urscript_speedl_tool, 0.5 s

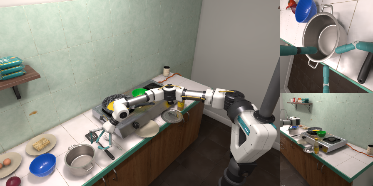R -302 911 808, -63 72 -29, 65 69 31, 46, tips 0 -29 168, 25 14 168, -26 15 167. Base. Camera 1040, -1 54 84, 100 1 0

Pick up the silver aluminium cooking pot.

speedl(in_tool([-0.003, 0.055, 0.096, 0.00, 0.02, 0.03]), a=5)
rq_move(189)
set_thumb([0.000, 0.000, 0.000])
set_index([0.000, 0.000, 0.000])
set_middle([0.000, 0.000, 0.000])
set_base([0.000, 0.000, 0.000])
